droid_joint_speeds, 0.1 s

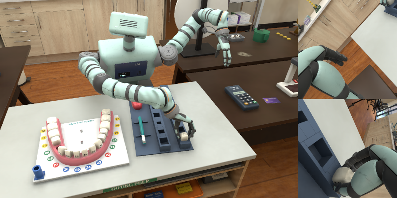R joints 118 20 -72 45 -97 64 120, 711 113 50, 34 -4 -94, 11 99 0, 25, tips 13 20 104, 18 57 105, 3 57 105. L joints 78 145 -37 116 150 -75 33, 417 415 221, 0 0 -100, -100 0 0, 81, tips 13 10 103, 18 -89 104, 3 -90 105. Torso joints 77. Base. Camera 1342 -210 733, -79 21 -58, 26 97 0

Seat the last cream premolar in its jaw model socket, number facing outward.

[0.07, 0.03, 0.00, 0.03, 0.00, 0.06, 0.03, 0.89, 0.000, 0.010, 0.001, 0.000, -0.013, 0.000, -0.008, -0.030, -0.004, 0.01, 0.01, -0.01, 0.00, 0.00, 0.00, 0.00, 0.00, 0.000, 0.000, 0.000, 0.000, 0.000, 0.000, 0.000, 0.000, 0.000, 0.000, 0.000, 0.000, 0.00]
